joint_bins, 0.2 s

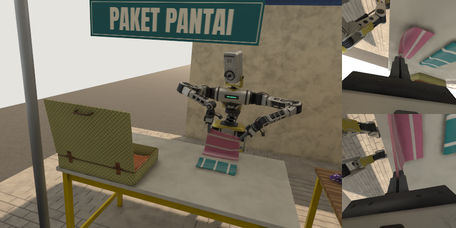R joints 105 35 -114 113 103 -74 -18, 365 -120 173, -12 0 -99, 99 1 -12, 4. L joints 93 62 -113 116 -60 46 -53, 362 131 155, -9 -64 -76, 99 1 -12, 3. Torso joints 455. Base. Camera 2150 150 808, -91 -30 -28, -33 94 6

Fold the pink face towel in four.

122 129 124 136 121 134 136 13 120 130 124 132 124 122 129 4 128 128 128 128
